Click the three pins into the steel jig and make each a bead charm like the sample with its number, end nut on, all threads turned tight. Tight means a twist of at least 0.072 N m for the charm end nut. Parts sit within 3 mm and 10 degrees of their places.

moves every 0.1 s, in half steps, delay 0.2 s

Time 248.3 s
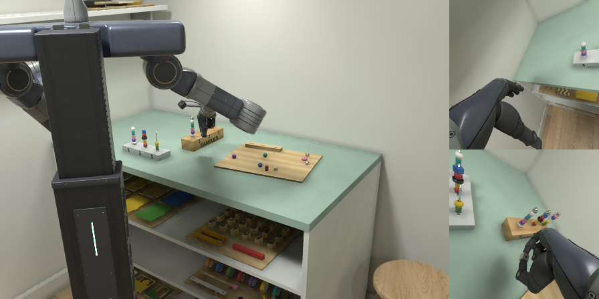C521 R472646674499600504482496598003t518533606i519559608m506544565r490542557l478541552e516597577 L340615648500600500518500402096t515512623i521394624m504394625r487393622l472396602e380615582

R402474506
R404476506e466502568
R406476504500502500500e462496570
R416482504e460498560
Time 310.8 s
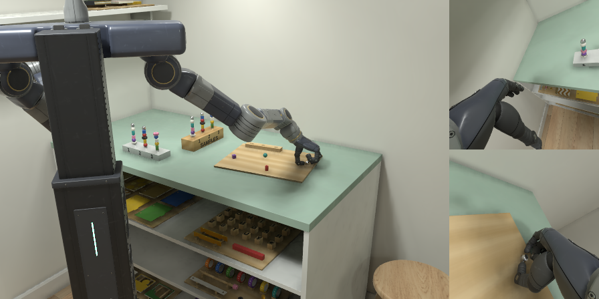C521 R577668644503600501598497517009t518530607i518564608m506543574r490540566l478539560e515600569 L340615648500600500518500402096t515512623i521394624m504394625r487393622l472396602e380615582

Ri500495500
Ri500499500
Rt500500498i500498498m500500499
Rt501502498i501497498m500500497r500500497l501500497
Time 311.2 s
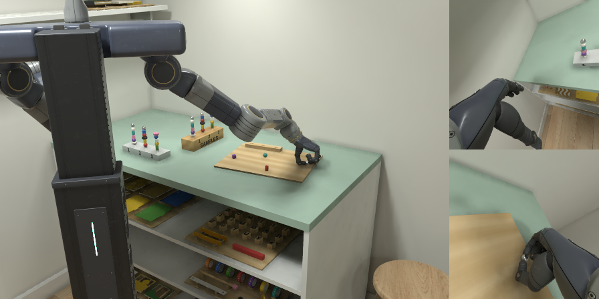C521 R577668644503600501598497517004t517532607i518559608m506543574r490540566l478539560e515600569 L340615648500600500518500402096t515512623i521394624m504394625r487393622l472396602e380615582

hold
Rt500503499i500496499m500500497r500500497
Ri500496499m500500497r500500497l500500498
Rt500503499m500500497l500500498
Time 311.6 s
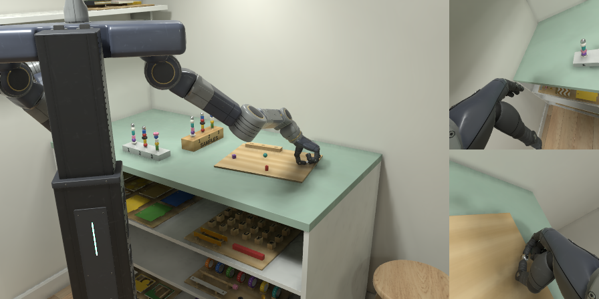C521 R577668644503600501598497517003t518533606i519559608m507543571r491540563l479539557e515600569 L340615648500600500518500402096t515512623i521394624m504394625r487393622l472396602e380615582

Rt500503499m500500497r500500497l500500498
R498494498i501495498m500500497r500500497l500501498
R498476498
R494458501500498498500m500501498r499501498l500501498
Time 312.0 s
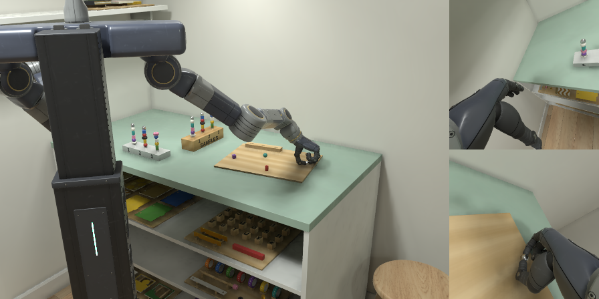C521 R577668644503600501598497517003t518533606i518559608m507543568r491540560l479539555e515600569 L340615648500600500518500402096t515512623i521394624m504394625r487393622l472396602e380615582

R480450503500488500500
R464454505500478500500
R449466510500470500500m500500499r500502499l500501499e503496465
R433478514500466500500
